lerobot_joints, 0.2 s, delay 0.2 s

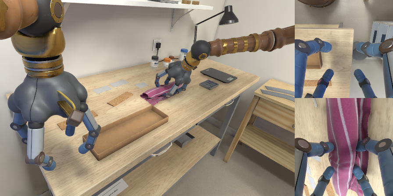R joints 69 53 -118 102 20 -58 -76, 670 -277 939, 50 0 -87, -61 71 -35, 68, tips 0 -44 179, 44 -1 179, 0 43 179, -47 0 179. L joints 78 65 -114 122 56 -85 7, 485 328 1049, 0 0 -100, -71 70 1, 79, tips 0 49 179, 49 0 179, 0 -49 179, -50 0 179. Torso joints 619. Base. Camera 161 407 1367, 59 -63 -51, -68 -72 10
{"right_j1.pos": 68.9, "right_j2.pos": 52.7, "right_j3.pos": -117.5, "right_j4.pos": 101.8, "right_j5.pos": 20.4, "right_j6.pos": -58.0, "right_j7.pos": -76.5, "right_grip.pos": 35, "right_thumb_x.pos": 0.0, "right_thumb_y.pos": -43.7, "right_thumb_z.pos": 179.0, "right_index_x.pos": 44.3, "right_index_y.pos": -1.0, "right_index_z.pos": 179.3, "right_middle_x.pos": -0.4, "right_middle_y.pos": 43.5, "right_middle_z.pos": 178.6, "right_ring_x.pos": -46.7, "right_ring_y.pos": -0.5, "right_ring_z.pos": 179.3, "left_j1.pos": 78.2, "left_j2.pos": 64.9, "left_j3.pos": -114.2, "left_j4.pos": 122.3, "left_j5.pos": 55.9, "left_j6.pos": -85.2, "left_j7.pos": 6.6, "left_grip.pos": 41, "left_thumb_x.pos": 0.0, "left_thumb_y.pos": 49.5, "left_thumb_z.pos": 179.1, "left_index_x.pos": 49.4, "left_index_y.pos": -0.1, "left_index_z.pos": 179.0, "left_middle_x.pos": 0.3, "left_middle_y.pos": -49.3, "left_middle_z.pos": 179.0, "left_ring_x.pos": -49.7, "left_ring_y.pos": -0.2, "left_ring_z.pos": 179.2, "t1.pos": 619.2, "forward.pos": 0.0, "left.pos": 0.0, "turn_left.pos": 0.0}

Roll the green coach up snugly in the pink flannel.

{"right_j1.pos": 61.6, "right_j2.pos": 58.2, "right_j3.pos": -112.0, "right_j4.pos": 99.1, "right_j5.pos": 40.8, "right_j6.pos": -66.3, "right_j7.pos": -82.5, "right_grip.pos": 36, "right_thumb_x.pos": 0.0, "right_thumb_y.pos": -45.7, "right_thumb_z.pos": 178.9, "right_index_x.pos": 45.6, "right_index_y.pos": -0.2, "right_index_z.pos": 178.7, "right_middle_x.pos": -0.4, "right_middle_y.pos": 45.6, "right_middle_z.pos": 178.7, "right_ring_x.pos": -45.5, "right_ring_y.pos": 0.4, "right_ring_z.pos": 178.8, "left_j1.pos": 78.2, "left_j2.pos": 64.9, "left_j3.pos": -114.1, "left_j4.pos": 122.2, "left_j5.pos": 56.0, "left_j6.pos": -85.2, "left_j7.pos": 6.6, "left_grip.pos": 41, "left_thumb_x.pos": 0.0, "left_thumb_y.pos": 49.0, "left_thumb_z.pos": 179.1, "left_index_x.pos": 49.0, "left_index_y.pos": -0.1, "left_index_z.pos": 178.9, "left_middle_x.pos": 0.3, "left_middle_y.pos": -49.0, "left_middle_z.pos": 179.0, "left_ring_x.pos": -49.8, "left_ring_y.pos": -0.2, "left_ring_z.pos": 179.1, "t1.pos": 619.1, "forward.pos": 0.0, "left.pos": -0.1, "turn_left.pos": 0.0}
